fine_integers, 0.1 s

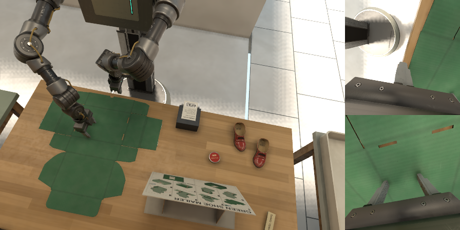R 569 -81 16, 0 13 -99, -100 2 0, 76. L 320 9 33, 0 0 -100, 100 0 0, 0. Base. Camera 1002 375 1144, -47 -3 -88, -16 99 5
56922,-8135,1612,-21331,21692,1425,7595,31962,940,3287,22148,22237,26,0,0,0,0

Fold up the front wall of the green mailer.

56935,-8115,1365,-21305,21679,1454,7601,32100,916,3279,22149,22238,14,38,12,0,0
